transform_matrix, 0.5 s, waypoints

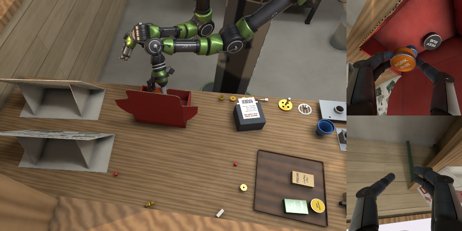R 328 -564 83, 31 -50 -81, 86 51 1, 39, tips 0 -29 146, 12 28 147, -12 28 146. L 526 -252 120, 24 -13 -96, 47 88 0, 45, tips 0 31 145, 12 -31 146, -12 -32 147. Base. Camera 1082 137 1057, -44 -25 -86, -42 91 -4
right matrix: -0.407 0.860 0.307 0.328 0.702 0.510 -0.497 -0.564 -0.584 0.013 -0.811 0.083; gripper: 0.039; thumb: 0.000 -0.029 0.146; index: 0.012 0.028 0.147; middle: -0.012 0.028 0.146
left matrix: -0.849 0.470 0.241 0.526 0.452 0.883 -0.129 -0.252 -0.273 0.000 -0.962 0.120; gripper: 0.045; thumb: 0.000 0.031 0.145; index: 0.012 -0.031 0.146; middle: -0.012 -0.032 0.147
base: 0.000 0.000 0.000

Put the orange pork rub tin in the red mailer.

right matrix: -0.413 0.857 0.307 0.328 0.701 0.515 -0.494 -0.564 -0.581 0.011 -0.814 0.083; thumb: 0.000 -0.029 0.145
left matrix: -0.844 0.480 0.241 0.526 0.462 0.877 -0.130 -0.252 -0.274 0.002 -0.962 0.070; gripper: 0.030; thumb: 0.000 0.008 0.137; index: 0.012 -0.011 0.141; middle: -0.012 -0.010 0.141
